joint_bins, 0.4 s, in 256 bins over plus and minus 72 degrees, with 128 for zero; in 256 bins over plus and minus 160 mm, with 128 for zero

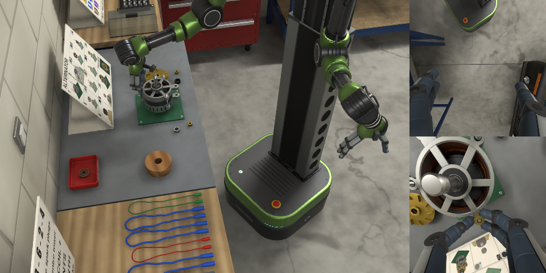R joints 15 21 63 -29 -108 -53, 524 -384 138, 4 3 -100, 82 57 5, 9, tips 0 -14 145, 12 13 146, -12 11 146. L joints 52 -14 124 -42 -106 -101, 199 480 256, 0 0 -100, -81 59 0, 126, tips 0 75 145, 12 -74 147, -12 -74 147. Torso joints 831. Base. Camera 1175 893 1439, -40 -52 -76, -77 63 -3

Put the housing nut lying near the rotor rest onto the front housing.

126 114 148 118 171 58 49 128 122 128 128 132 128 128 136 127 128 128 128 128 128 128 255 128 128 128 128 128 128 128 128 128 128 128 128 128
